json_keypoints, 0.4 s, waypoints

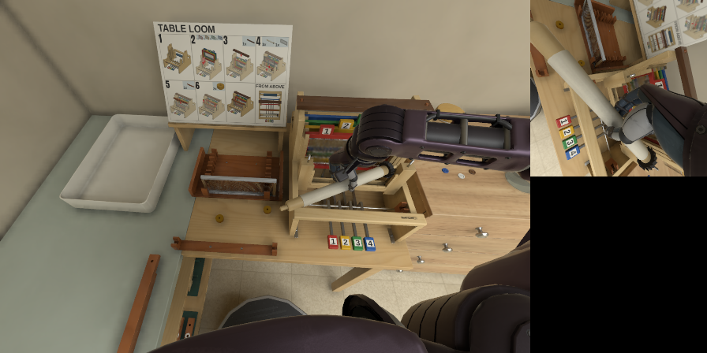R 367 -249 1040, -30 -29 -91, 90 24 -37, 21, tips 13 22 104, 20 55 105, 6 56 106, -9 35 47, -18 35 43. Base. Head -10 56. Camera 121 -15 1486, 55 -9 -83, -17 -99 0
{"arm": {"points": [403.0, -213.7, 1149.2, 348.3, -253.6, 1048.0, 385.4, -243.9, 1032.6], "thumb": [12.7, 21.8, 104.4], "index": [19.8, 55.5, 105.3], "middle": [6.0, 55.9, 105.5], "ring": [-8.8, 35.2, 47.1], "little": [-18.3, 34.8, 42.8]}, "base": [0.0, 0.0, 0.000], "head": [-0.172, 0.975]}

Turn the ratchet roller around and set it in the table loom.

{"arm": {"points": [427.3, -305.2, 1099.4, 367.6, -320.6, 995.6, 391.7, -324.6, 985.7], "thumb": [14.6, 42.5, 97.7], "index": [19.0, 45.4, 102.4], "middle": [5.2, 44.7, 101.4], "ring": [-8.5, 35.0, 47.3], "little": [-17.9, 34.8, 42.7]}}
